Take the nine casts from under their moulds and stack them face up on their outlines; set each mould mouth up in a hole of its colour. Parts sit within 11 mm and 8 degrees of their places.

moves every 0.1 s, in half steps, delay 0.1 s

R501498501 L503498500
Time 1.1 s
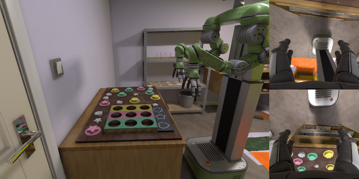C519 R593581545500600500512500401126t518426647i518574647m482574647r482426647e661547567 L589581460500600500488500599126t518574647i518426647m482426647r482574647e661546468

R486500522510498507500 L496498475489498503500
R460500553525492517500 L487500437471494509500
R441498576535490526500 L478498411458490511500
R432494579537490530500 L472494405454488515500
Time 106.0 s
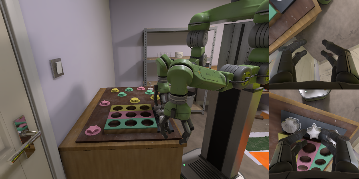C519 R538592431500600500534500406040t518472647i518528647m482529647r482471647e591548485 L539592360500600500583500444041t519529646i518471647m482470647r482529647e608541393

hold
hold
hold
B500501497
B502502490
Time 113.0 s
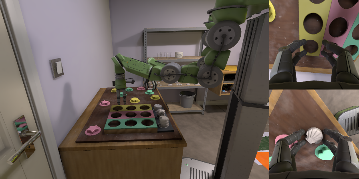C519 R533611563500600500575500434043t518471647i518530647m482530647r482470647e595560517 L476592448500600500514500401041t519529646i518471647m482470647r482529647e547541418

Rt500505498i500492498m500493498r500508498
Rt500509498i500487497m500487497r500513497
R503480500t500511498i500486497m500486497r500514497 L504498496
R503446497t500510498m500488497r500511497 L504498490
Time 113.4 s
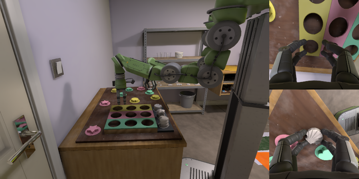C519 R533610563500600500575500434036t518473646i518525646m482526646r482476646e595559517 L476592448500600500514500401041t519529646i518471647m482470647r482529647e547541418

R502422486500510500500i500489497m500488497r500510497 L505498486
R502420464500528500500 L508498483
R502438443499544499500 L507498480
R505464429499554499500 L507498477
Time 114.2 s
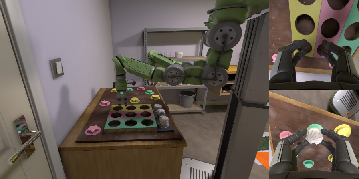C519 R534593541499600500523500403035t518474646i518525646m482526646r482476646e601550506 L478591440500600500514500401041t519529646i518471647m482470647r482529647e550542414

R504498420499562499500e521494468 L509498475
R504498420499562501500 L509498475
R504498420499564501500e520498472 L509498475
R504500420499564499500e516502476 L509500475
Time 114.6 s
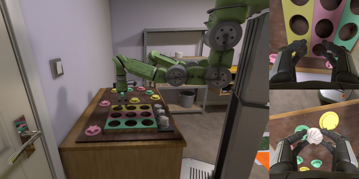C519 R534593524499600501478500402035t518474646i518525646m482526646r482476646e606549499 L479591435500600500514500401041t519529646i518471647m482470647r482529647e552543412

R504500420499562499500e512504478 L509500475
R504500420497562500500e510504480 L509498475500502500500
R503498422497562500500e509504481 L509498475
R504498423497564500500e508504483 L509498475
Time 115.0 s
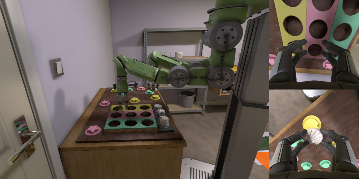C519 R534593507500600500438500422035t518474646i518525646m482526646r482476646e608550494 L481591429500600501513501401041t519529646i518471647m482470647r482529647e554544410

R506500422499564499500e505504483 L509498475
R506498422500562500500e503502484 L509498475
R506500422500562500500e502500483 L509500475
R506498422497564500500e501500484 L509500475
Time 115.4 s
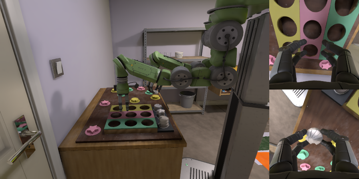C519 R535593491500600501410500457035t518474646i518525646m482526646r482476646e610550491 L482591424500600501513501401041t519529646i518471647m482470647r482529647e556545408

R503498422497564500500e496500483 L507498477
R503498422497562500500e493500483 L509498478
R504500423499562501500e493498483 L507498480
R504500423500564500500e492498482 L507500480
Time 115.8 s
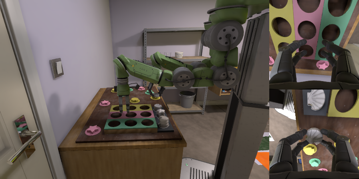C519 R535593474500600500400500501035t518474646i518525646m482526646r482476646e609550487 L483591420500600501513501401041t519529646i518471647m482470647r482529647e558545406

R504498423499564499500e489494479 L508498483
R504498423497562500500e488494481 L506498484
R505498429499556501500e489496479 L506498484
R505498440499548501500e488498481 L506500487
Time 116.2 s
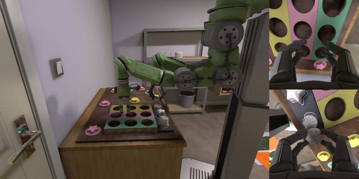C519 R536593459500600500410500543035t518474646i518525646m482526646r482476646e607549483 L484592416500600501513501401041t519529646i518471647m482470647r482529647e559545405

R503496457499536501500e491496486 L505498488
R503498479497520500500e494496492 L505498491
R504498493e497496497 L505498494
R503500500e499500499
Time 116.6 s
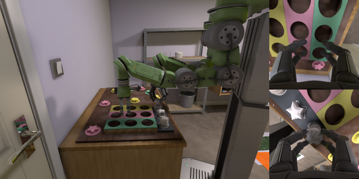C519 R536593452500600500419500558035t518474646i518525646m482526646r482476646e605548481 L485591414500600501513501401041t519529646i518471647m482470647r482529647e559546404

R503500503500500500500e499500499
Re499500499
R503498500
R503498500
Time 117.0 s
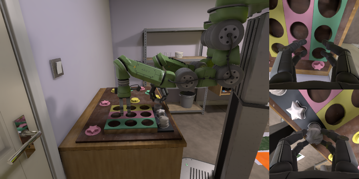C519 R536593452500600500419500558035t518474646i518525646m482526646r482476646e605548481 L485592414500600500513500401041t519529646i518471647m482470647r482529647e559546404

hold
R503498503 L503498503
hold
hold
hold
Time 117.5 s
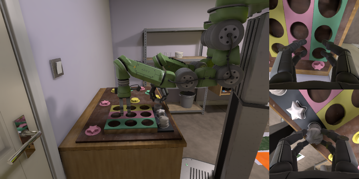C519 R536593453500600500419500558035t518474646i518525646m482526646r482476646e605548481 L485592414500600500513500401041t519529646i518471647m482470647r482529647e559546404

R503512503501498501500 L501498501
R501524501
R501528501500496500500
R501524501
R501516501
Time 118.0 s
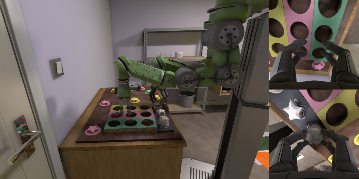C519 R536597453500600500417500556035t518474646i518525646m482526646r482476646e606551481 L485592414500600500513500401041t519529646i518471647m482470647r482529647e559546404

R503510500
hold
hold
hold
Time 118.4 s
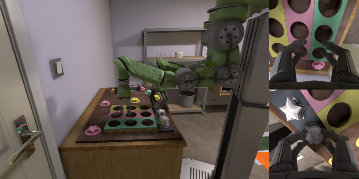C519 R536600453500600500417500556035t518474646i518525646m482526646r482476646e606552481 L485591414500600500513500401041t519529646i518471647m482470647r482529647e559546404

R501500501t500505499i500494499m500494499r500505499
Rt500501500i500499500m500499500r500501500
Rt500499500i500501500m500501500r500499500
Rt500498500i500502500m500501500r500498500
Rt500498500i500502500m500502500r500498500
